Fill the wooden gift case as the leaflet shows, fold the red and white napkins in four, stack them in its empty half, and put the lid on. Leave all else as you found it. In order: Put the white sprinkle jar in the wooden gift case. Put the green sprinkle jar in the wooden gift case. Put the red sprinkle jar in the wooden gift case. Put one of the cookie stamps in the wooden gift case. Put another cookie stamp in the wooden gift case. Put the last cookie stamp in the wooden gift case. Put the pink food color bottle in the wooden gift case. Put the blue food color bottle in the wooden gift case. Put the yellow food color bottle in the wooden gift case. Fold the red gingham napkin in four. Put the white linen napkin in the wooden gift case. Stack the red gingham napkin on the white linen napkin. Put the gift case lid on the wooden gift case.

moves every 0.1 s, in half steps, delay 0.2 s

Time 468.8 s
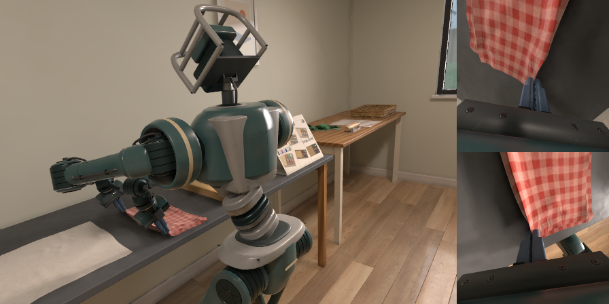C514 R436630487528591529563459566002e463566531 L379631541516590540437540434002e383560448

hold
hold
R499498499500500500510e503510497 L496500493500500500508
R497498497500500500518e504522493 L492502488501500499518
R496498496e507528493 L489502488
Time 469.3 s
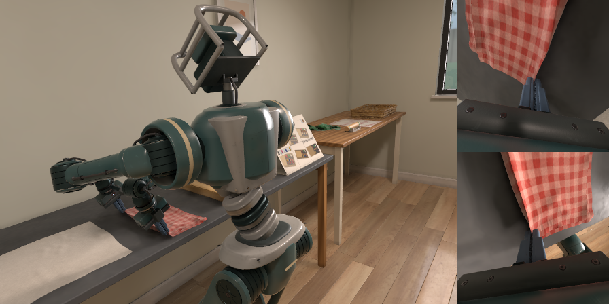C514 R436630487528591530563459566003e463567531 L379631541516590540437540434002e383560448

R496498496500500500515e509530492 L489502488500500500516
R497498494e509526492 L489500488
Re506522492 L490502490
R499500499 L493502493
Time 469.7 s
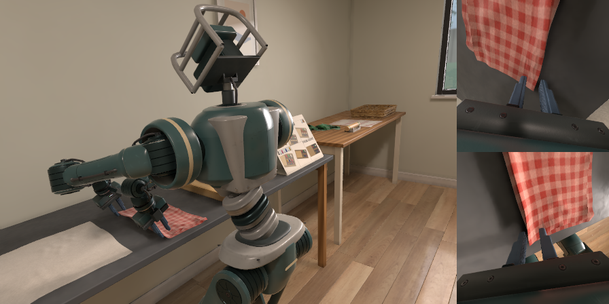C514 R435630486528591529563459566030e465572529 L377631539516590540437541434030e383560446

hold
hold
hold
R501484501494500505505e501484524 L496484493493494501505
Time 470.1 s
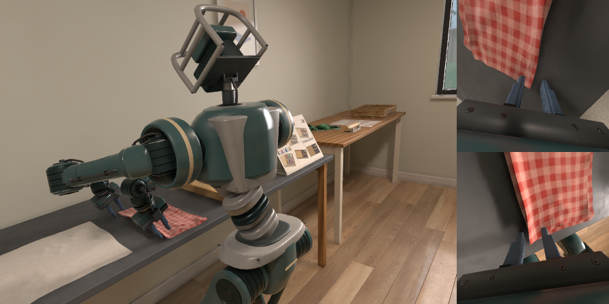C514 R435630486528591530563459566030e465574529 L376631538516590540437541434030e383560445

R504468507487498512513e501468548 L495466489489486503514
R507456516480496516500e508454572 L499448484484480504500
R511454520475492518500e515446582 L506448478480476502500
R512464527481484512500e518460568 L508462479483474500500
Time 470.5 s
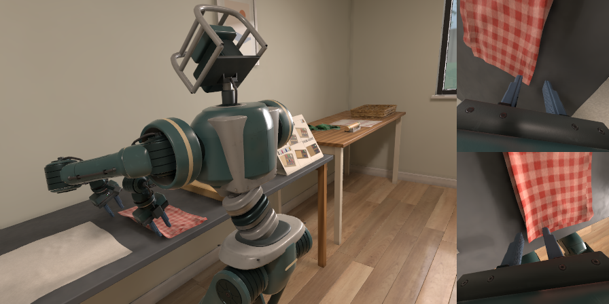C514 R435625487522595524564467569043e466568538 L375627536513592536441537428044e382555444

R513478532487474507500e521478554 L509480483486472497500
R513490534491468503500 L509490486489470494500
R513496540493466501500 L512492486492468494500
R513498543493466501500 L513496485493468493500e497484497
